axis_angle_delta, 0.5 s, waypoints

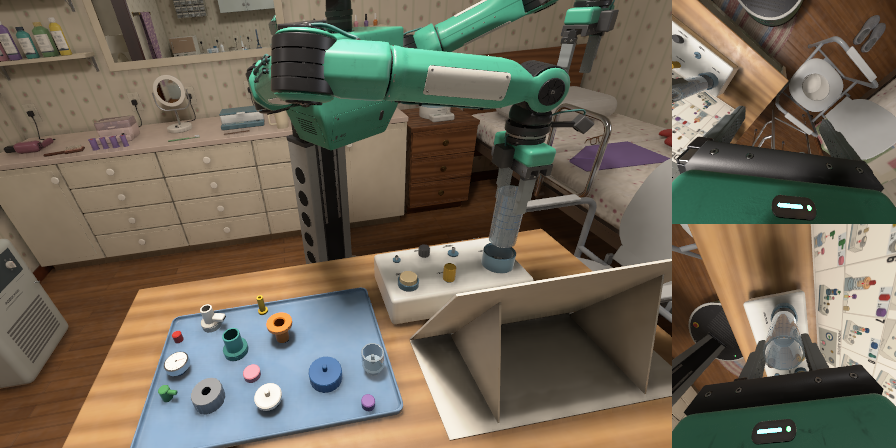R 653 -82 232, -1 0 -100, 87 -50 -1, 50. L 597 214 413, 0 0 -100, 0 100 0, 110. Base. Camera 928 -696 579, -69 49 -53, 62 78 -8

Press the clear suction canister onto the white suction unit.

right position: 0.1 -0.1 -0.8; rotation: 0.55 -0.83 -0.11 0.3; gripper: 4.6
left position: 0.0 -0.1 0.0; rotation: 0.66 -0.75 -0.09 0.1
